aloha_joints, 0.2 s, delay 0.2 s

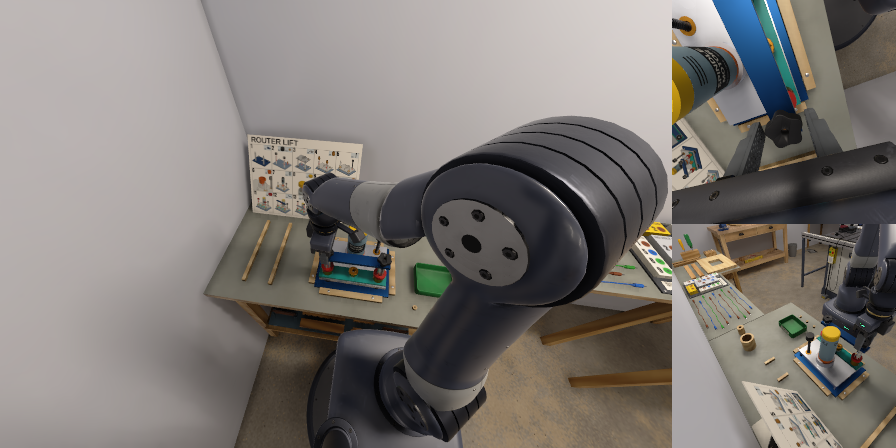R joints -41 19 103 0 57 136, 330 238 168, 0 0 -100, -100 8 0, 47. Torso joints 528. Base. Head 9 52. Camera 15 166 707, 61 9 -79, 15 -99 0
[-0.719, 0.335, 1.801, 0.002, 1.003, 2.367, 0.43, 0.528, 0.000, 0.000, 0.000, 0.150, 0.907]

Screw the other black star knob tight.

[-0.754, 0.277, 1.680, 0.001, 1.183, 2.403, 0.64, 0.528, 0.000, 0.000, 0.000, 0.148, 0.906]
